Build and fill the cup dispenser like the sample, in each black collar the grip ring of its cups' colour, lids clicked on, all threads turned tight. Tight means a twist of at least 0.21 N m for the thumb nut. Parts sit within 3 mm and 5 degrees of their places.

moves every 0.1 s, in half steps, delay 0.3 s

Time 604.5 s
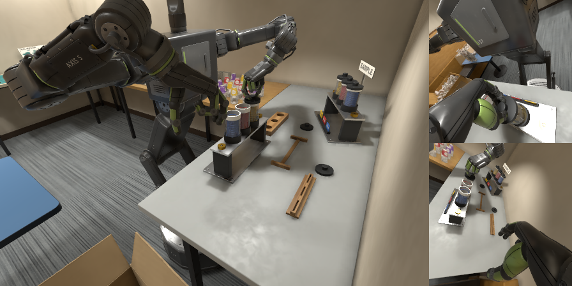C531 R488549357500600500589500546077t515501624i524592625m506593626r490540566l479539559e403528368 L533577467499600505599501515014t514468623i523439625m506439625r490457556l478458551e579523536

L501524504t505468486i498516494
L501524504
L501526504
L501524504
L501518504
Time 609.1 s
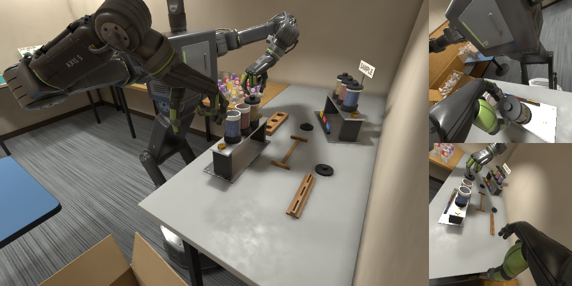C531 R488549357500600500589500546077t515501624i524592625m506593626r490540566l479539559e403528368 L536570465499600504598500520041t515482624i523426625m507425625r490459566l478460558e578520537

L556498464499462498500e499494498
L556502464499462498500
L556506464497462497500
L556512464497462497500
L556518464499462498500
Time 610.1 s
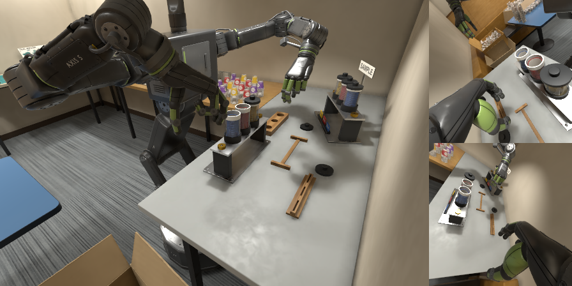C531 R488549357500600500589500546077t515501624i524592625m506593626r490540566l479539559e403528368 L566573444499600503561499579041t515482624i523426625m507425625r490460566l479461560e578519536

L556548464497462497500
L554554465497462497500
L554556465499462498500e501514460
L554560465499462498500e499512454
L554560465497462497500
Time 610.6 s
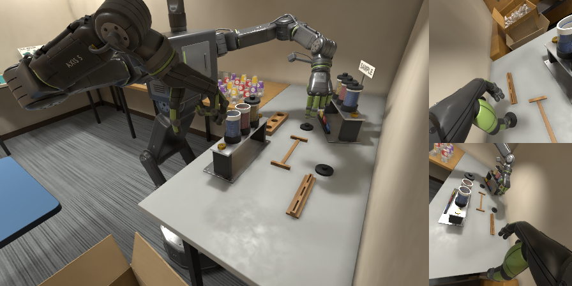C531 R488549357500600500589500546077t515501624i524592625m506593626r490540566l479539559e403528368 L583587432499600501526499597041t515482624i523426625m507425625r490460566l479461560e579523527

L553564467499464498500
L544564471499470498500
L533570478499476498500
L519568489499486498500e495536465
L509564498499494498500e496534477
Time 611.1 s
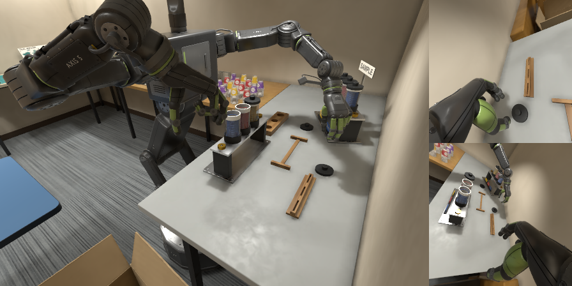C531 R488549357500600500589500546077t515501624i524592625m506593626r490540566l479539559e403528368 L597604422500600501492499600041t515482624i523426625m507425625r490460566l479461560e578529515

L501556502
L498550504
L498530504
L500510503
hold
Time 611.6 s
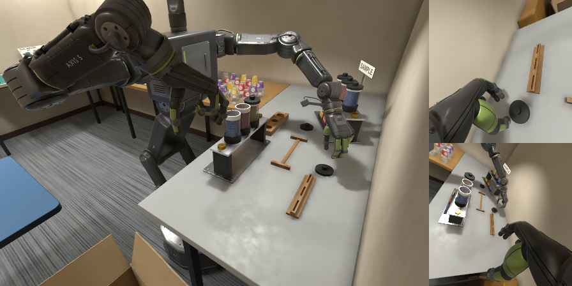C531 R488549357500600500589500546077t515501624i524592625m506593626r490540566l479539559e403528368 L600620420500600500486500599041t515482624i523426625m507425625r490460566l479461560e578537510

hold
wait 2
L491526502
L484552500
L487560500
L496546501
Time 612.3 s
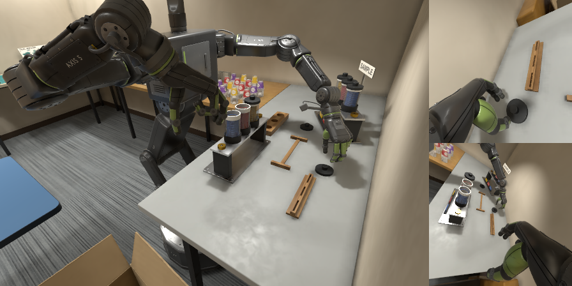C531 R488549357500600500589500546077t515501624i524592625m506593626r490540566l479539559e403528368 L600622420500600500486500599041t515482624i523426625m507425625r490460566l479461560e577540509

L498528504
hold
hold
hold
hold
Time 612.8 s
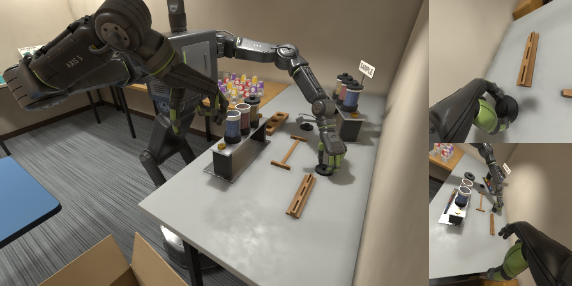C531 R488549357500600500589500546077t515501624i524592625m506593626r490540566l479539559e403528368 L598635420500600500486500599041t515482624i523426625m507425625r490460566l479461560e576549507

hold
hold
L498496501
hold
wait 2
Lt500496500i500505500m500504500
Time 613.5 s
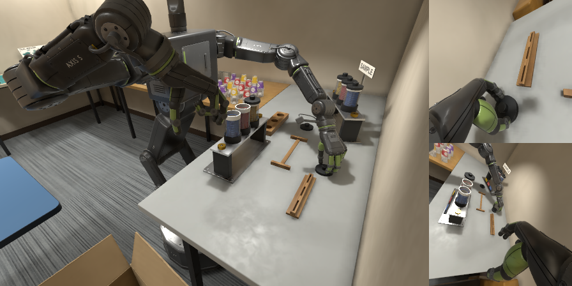C531 R488549357500600500589500546077t515501624i524592625m506593626r490540566l479539559e403528368 L598635420500600500486500599041t515482624i523426625m507425625r490460566l479461560e576548507

hold
Lt500496500i500505500m500504500
Lt500497500i500505500m500504500
Lt500497500i500505500m500504500
Lt500497500i500505500m500504500
Lt500497500i500505500m500504500
Lt500497500i500505500m500504500
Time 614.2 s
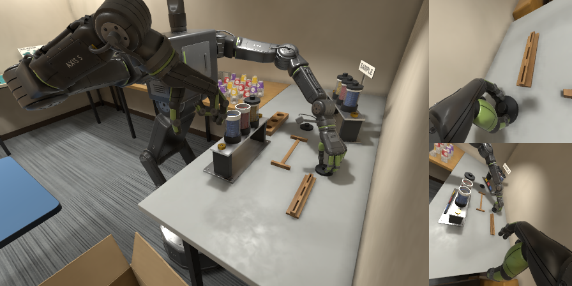C531 R488549357500600500589500546077t515501624i524592625m506593626r490540566l479539559e403528368 L598635420500600500486500599030t515477624i523433626m507431625r490460566l479461560e576548507

Lt500497500i500505500m500504500
Lt500502500i500506500m500504500
Li500506499m500504500
L500498503i500500499m500505500
Lm500505500
